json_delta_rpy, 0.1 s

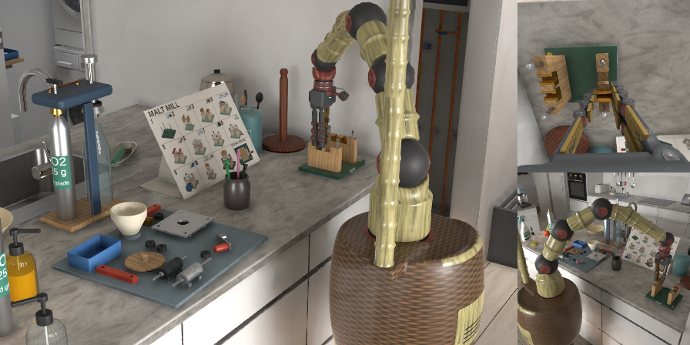R 557 -448 117, 0 1 -100, -4 100 1, 28. Base. Camera -794 1714 990, 56 -75 -36, -80 -60 0

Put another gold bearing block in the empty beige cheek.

{"arm": {"position": {"x": 0.2, "y": 0.3, "z": -2.3}, "grip": 0.15}}
